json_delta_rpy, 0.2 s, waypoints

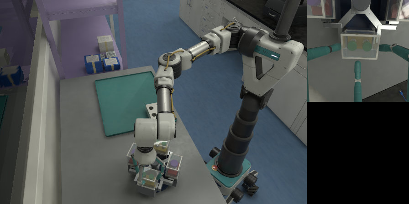R 725 -52 170, 3 1 -100, -4 100 1, 63, tips 0 -46 199, 41 32 199, -14 8 195. Base. Camera 1047 353 1054, -50 -56 -66, -75 66 1

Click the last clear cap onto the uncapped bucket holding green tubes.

{"arm": {"position": {"x": 0.0, "y": 0.1, "z": -0.6}, "rotation": {"roll": 0.1, "pitch": 0.0, "yaw": -0.3}, "grip": 0.38, "thumb": {"thumb_x": 0.0, "thumb_y": -1.0, "thumb_z": 0.0}, "index": {"index_x": 1.0, "index_y": 1.0, "index_z": 0.0}, "middle": {"middle_x": -3.0, "middle_y": 2.0, "middle_z": 0.0}}, "base": {"forward": -0.1, "left": -0.1, "turn_left": 0.0}}
